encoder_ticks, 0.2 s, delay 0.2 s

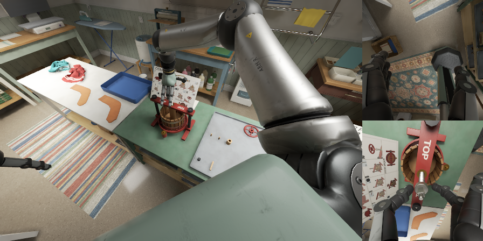R joints 113 16 -134 66 -63 34 -3, 681 -215 1113, 0 0 -100, -80 60 0, 36, tips 0 -27 145, 23 99 132, 0 26 147, -23 99 132. L joints -19 133 22 128 -73 26 -111, 406 380 1217, -6 20 -98, 23 -95 -21, 126, tips 0 76 145, 23 -74 147, 0 -74 147, -23 -74 147. Torso joints 874. Base. Head -24 52. Camera 139 -44 1597, 55 -24 -80, -41 -91 0
3330,2225,525,2799,1328,2431,2019,36,0,-27,145,23,99,132,0,26,147,-23,99,132,1836,3558,2301,3503,1212,2338,790,126,0,76,145,23,-74,147,0,-74,147,-23,-74,147,874,0,0,2048,1775,2639

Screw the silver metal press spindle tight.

3336,2225,518,2805,1337,2432,1443,36,0,-28,145,23,103,128,0,27,147,-23,103,128,1837,3559,2302,3503,1212,2340,790,126,0,76,145,23,-74,147,0,-74,147,-23,-74,147,874,0,0,2048,1776,2639
